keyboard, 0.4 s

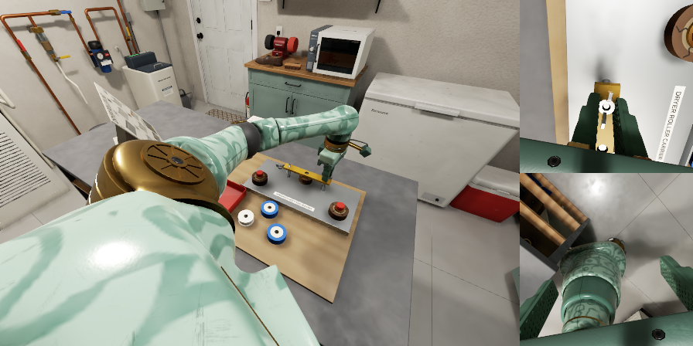R 368 412 -94, 0 100 0, 44 0 -90, 110. L 230 489 519, 1 100 0, -64 0 -77, 16. Base. Head 64 42. Camera 575, 0 68 74, 100 0 0

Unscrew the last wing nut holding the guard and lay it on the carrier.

L> d30 r21 w1 q11 x16
